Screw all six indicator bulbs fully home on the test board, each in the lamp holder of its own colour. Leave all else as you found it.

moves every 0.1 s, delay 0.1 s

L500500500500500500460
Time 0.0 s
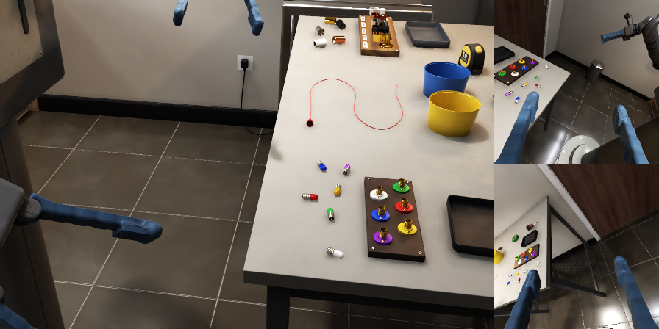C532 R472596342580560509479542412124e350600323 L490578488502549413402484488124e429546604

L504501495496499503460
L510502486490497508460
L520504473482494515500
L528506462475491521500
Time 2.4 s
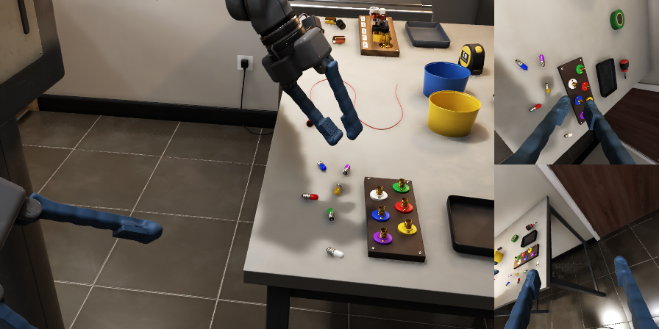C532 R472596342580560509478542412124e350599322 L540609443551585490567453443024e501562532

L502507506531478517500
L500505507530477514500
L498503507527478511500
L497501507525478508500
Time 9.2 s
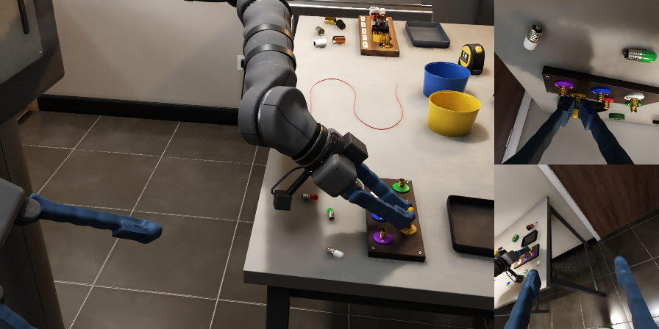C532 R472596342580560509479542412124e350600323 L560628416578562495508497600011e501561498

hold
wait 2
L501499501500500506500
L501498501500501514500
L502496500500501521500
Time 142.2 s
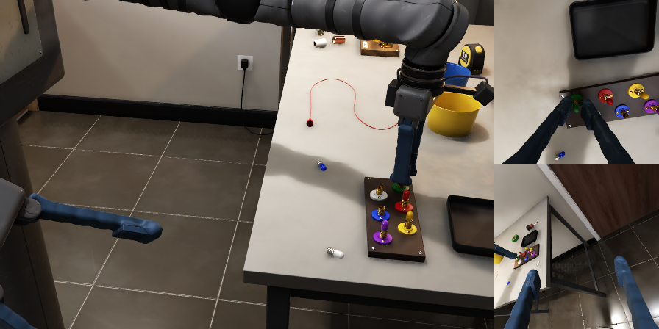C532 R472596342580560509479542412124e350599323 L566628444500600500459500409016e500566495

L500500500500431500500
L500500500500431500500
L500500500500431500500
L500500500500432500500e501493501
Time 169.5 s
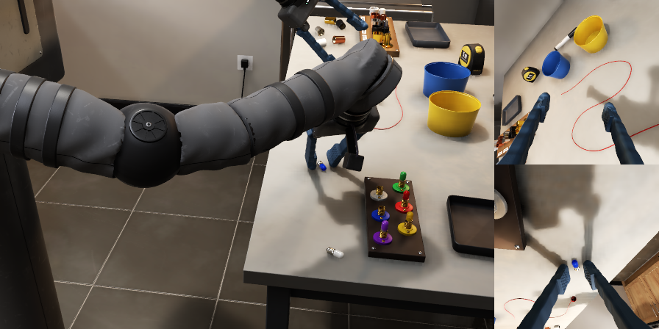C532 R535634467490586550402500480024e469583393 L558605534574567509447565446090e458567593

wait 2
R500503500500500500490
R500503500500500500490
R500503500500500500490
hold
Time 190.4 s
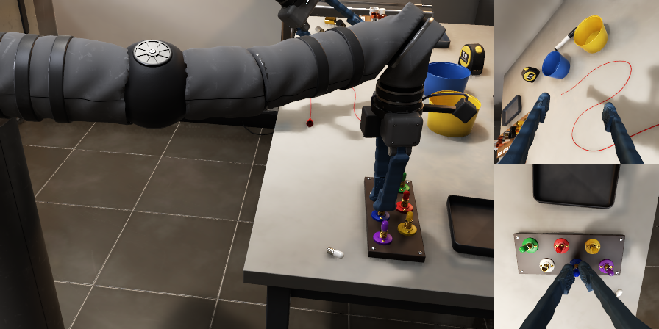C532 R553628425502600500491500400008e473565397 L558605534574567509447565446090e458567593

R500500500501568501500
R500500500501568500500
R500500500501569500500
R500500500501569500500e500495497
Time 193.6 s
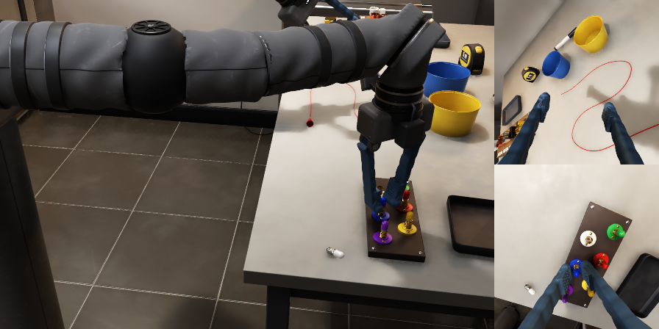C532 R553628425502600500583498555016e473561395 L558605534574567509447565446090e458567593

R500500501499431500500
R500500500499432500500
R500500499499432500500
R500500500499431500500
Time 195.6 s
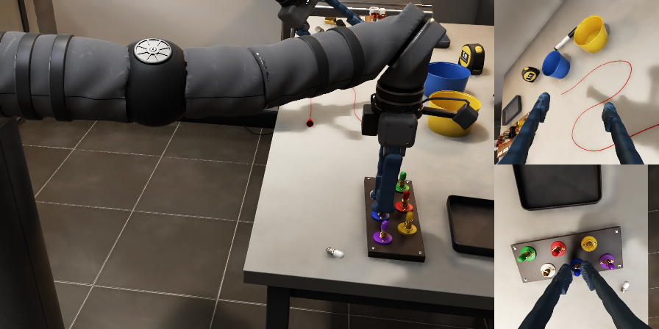C532 R553628424501600500503500400016e473565397 L558605534574567509447565446090e458567593

R500501500499454500500
hold
R500500500500493500500
R500499500500499500484
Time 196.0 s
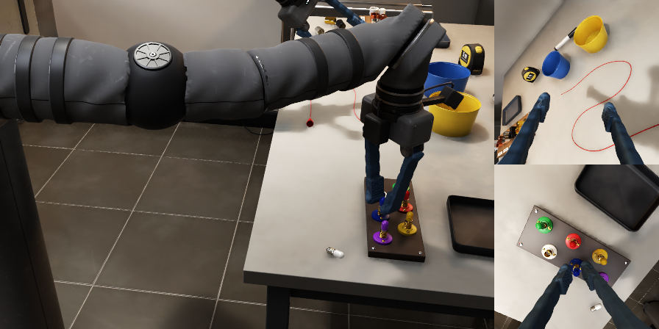C532 R553628425501600500551500414016e473566398 L558605534574567509447565446090e458567593

hold
hold
hold
hold
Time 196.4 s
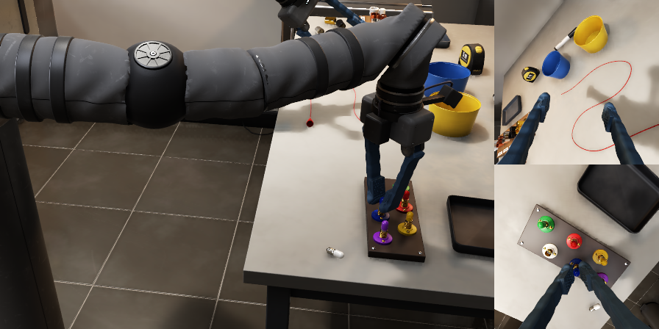C532 R553628425501600500552500414008e473566398 L558605534574567509447565446090e458567593

hold
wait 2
R500500500500523500500
R500500500501546500500
R500500500501564500500
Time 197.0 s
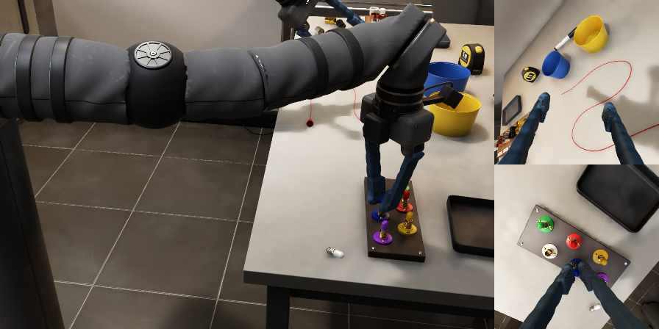C532 R553628425501600500540500408008e473566398 L558605534574567509447565446090e458567593

R500500500501568500500e500496497
R500500500501568500500
R500500500501568500500
R500500500501568500500
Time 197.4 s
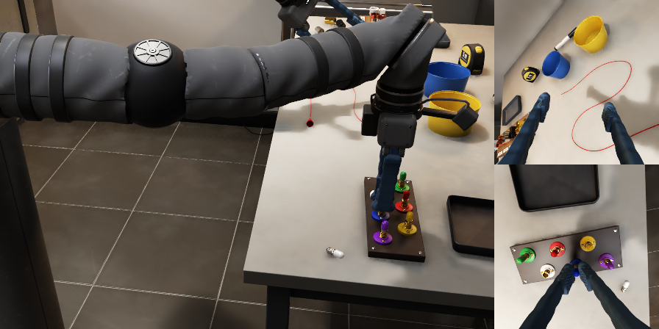C532 R553628425502600500461501408008e473565397 L558605534574567509447565446090e458567593

R500500500501569500500
R500500500501569500500
R500500500501569500500
R500500500502569500500e500494500
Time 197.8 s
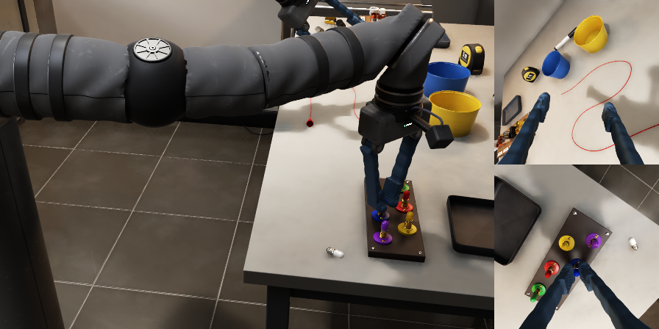C532 R553628425502600500409502458008e473565397 L558605534574567509447565446090e458567593

R500500500502569500500
R500500500502569500500
R500500500501568500500
R500500500501568500500
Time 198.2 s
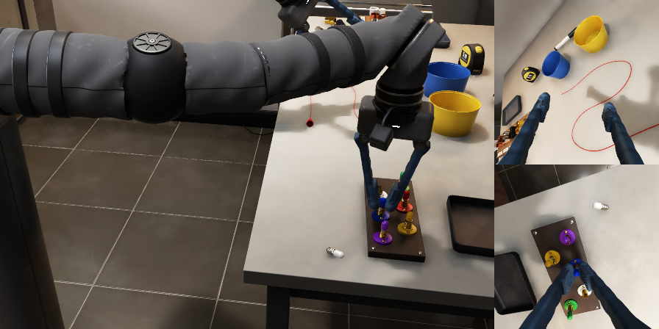C532 R553628425502600500408502539008e473563396 L558605534574567509447565446090e458567593

R500500500501568500500
R500500500501569500500
R500500500502569500500e500494500
R500500500501569500500
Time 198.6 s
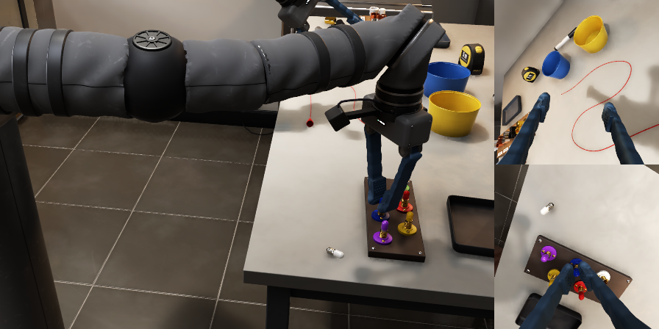C532 R553628425502600500476500597008e473562397 L558605534574567509447565446090e458567593

R500500500502569500500
R500500500501568500500
R500500500501568500500
R500500500501568500500
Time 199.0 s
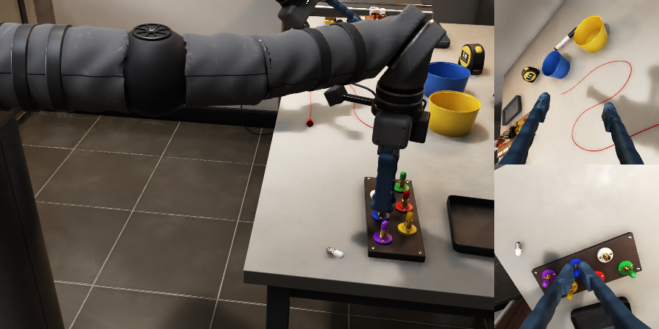C532 R553628425502600500547499588008e473561396 L558605534574567509447565446090e458567593

R500500500501569500500
R500500500502569500500e500494498
R500500501501565500510
R500500501501546500508
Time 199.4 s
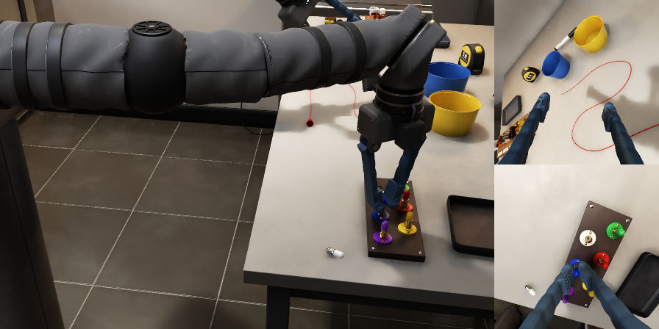C532 R553629425501600500597499525008e473560397 L558605534574567509447565446090e458567593

hold
R500500500500507499500
R500500499500497499500
R500500499499477500500
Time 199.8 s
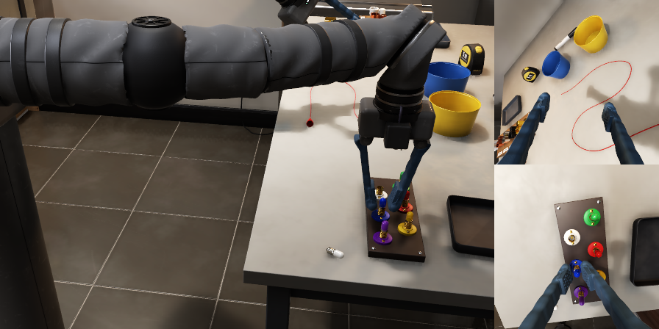C532 R553629425501600500599499484016e473559396 L558605534574567509447565446090e458567593

R501500500499454500500
R500500500499438500500
R500500500499433500500
R500500500499432500500
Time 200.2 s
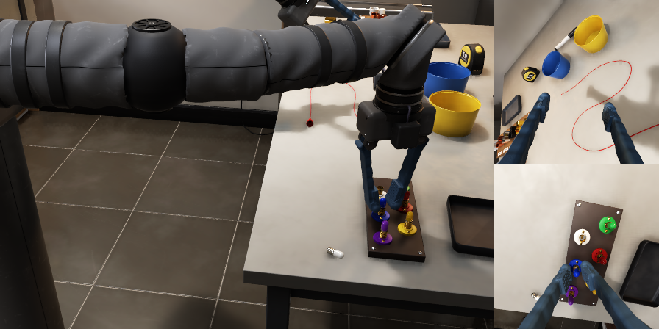C532 R553629425502600500593498537016e473561396 L558605534574567509447565446090e458567593

R500500500499431500500e500501501
R500500500499431500500
R500500499499431500500
R500500500499432499500
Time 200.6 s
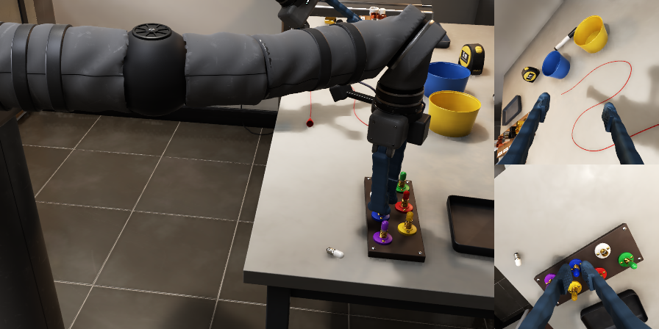C532 R553628424502600500535499594016e473561396 L558605534574567509447565446090e458567593

R500500501499432499500
R500500500498431499500
R500500500498431500500
R500500500498431500500
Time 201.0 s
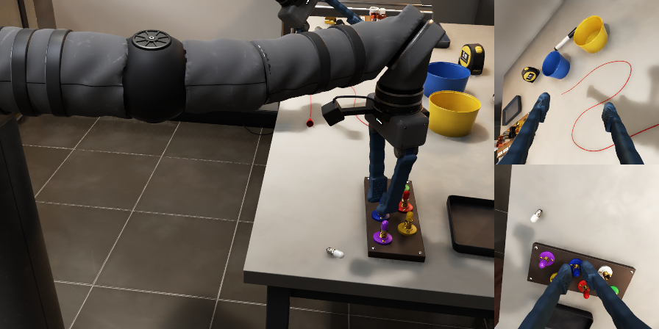C532 R553628425502600501464500593016e473563396 L558605533574567509447565446090e458567593

R500500500499432500500e500500502
R500500500499432500500
R500500500499431500500
R500500500499431500500
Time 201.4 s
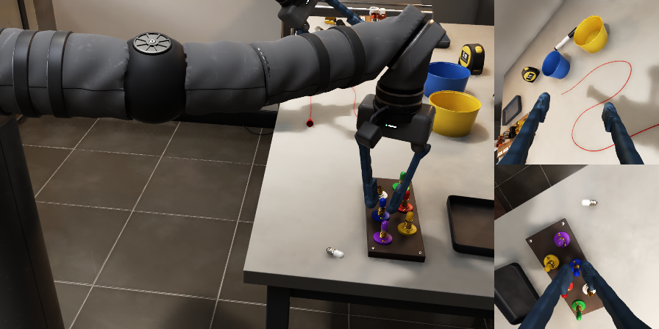C532 R553628425502600500404501527016e473564397 L558605534574567509447565446090e458567593

R500500500499431499500
R500500500499432499500
R500500500499432499500
R501500500498431500500e500500502
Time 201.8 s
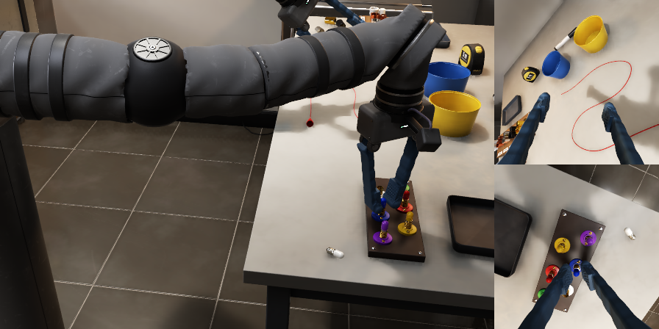C532 R553628424502600501415502447016e473565396 L558605534574567509447565446090e458567593

R500500501498431500500e500499502
R500500500498431499500e500499501
R500500500499432500500
R500501500499431500500
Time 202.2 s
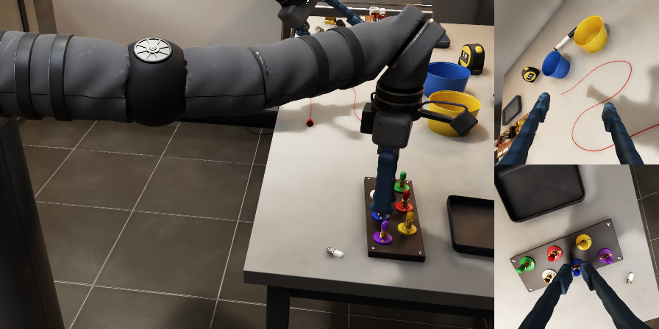C532 R553628425502600500483500401016e473565397 L558605534574567509447565446090e458567593

R500500500499435500500
R500500500500454500500
R501500500500477500500
hold
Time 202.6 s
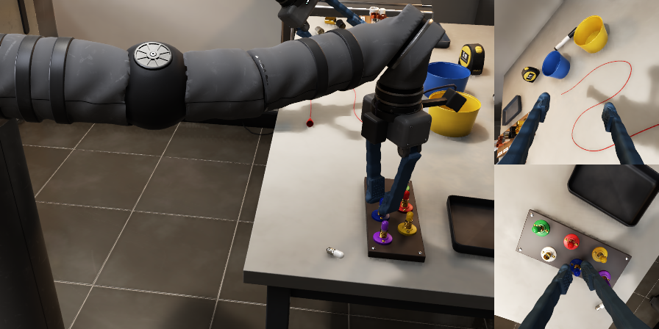C532 R553628425502600500547499412016e473566397 L558605534574567509447565446090e458567593

R500500501500499500484
hold
hold
hold
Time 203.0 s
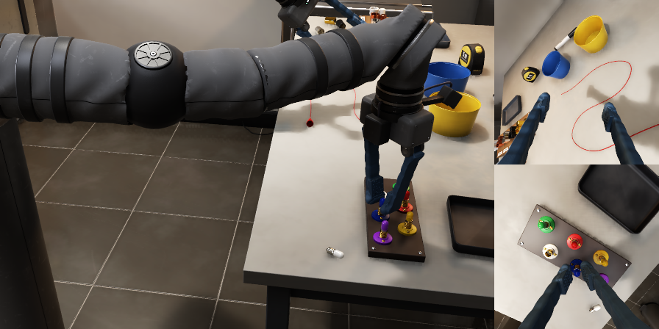C532 R553628425501600500552500415016e473566398 L558605534574567509447565446090e458567593

hold
R500500500
hold
hold
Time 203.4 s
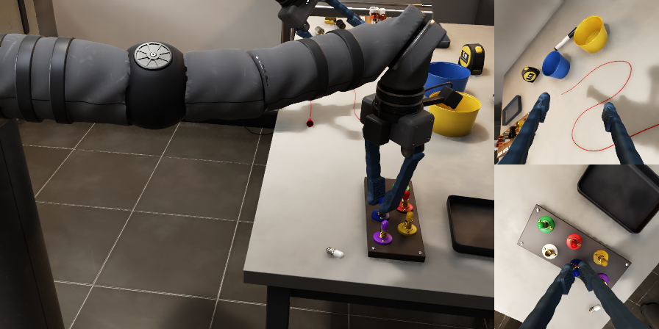C532 R553629425501600501552500414008e473566398 L558605534574567509447565446090e458567593

R500500500500523500500
R500500500500546500500
R500500500501564500500
R500500500501568500500e500496497
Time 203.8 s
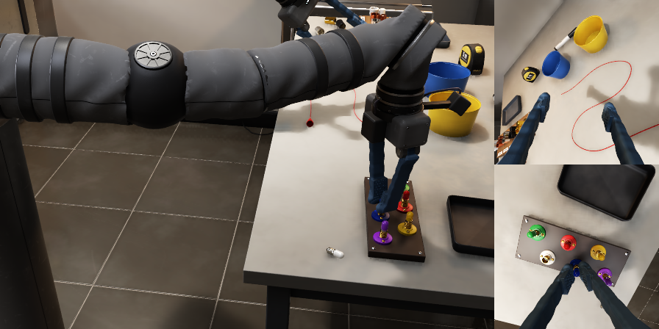C532 R553629425501600500521500402008e473566398 L558605534574567509447565446090e458567593

R500500500501569500500
R500500500501568500500
R500500500501568500500
R500500500501568500500
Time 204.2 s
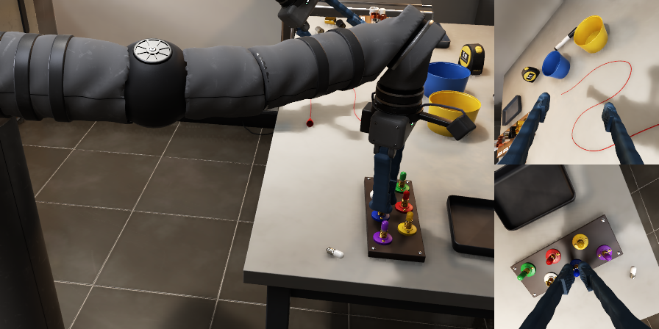C532 R553629425502600500443501418008e473565397 L558605534574567509447565446090e458567593

R500500500501569501500
R500500500501569501500
R500500500501569500500e500495499
R500500500501569500500e501495497
